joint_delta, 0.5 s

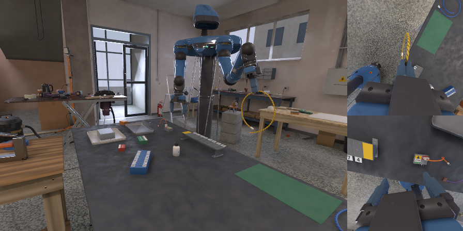R joints -31 37 69 0 -106 31, 566 72 157, 0 0 -100, 0 -100 0, 94. L joints 30 53 73 -14 -112 47, 611 578 350, 9 31 -95, 99 -13 5, 5. Torso joints 791. Base. Camera 1639 723 411, -82 -53 -22, -54 84 3

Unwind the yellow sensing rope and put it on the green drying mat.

R501500500500500499500 L499500500499500501495 B553646429
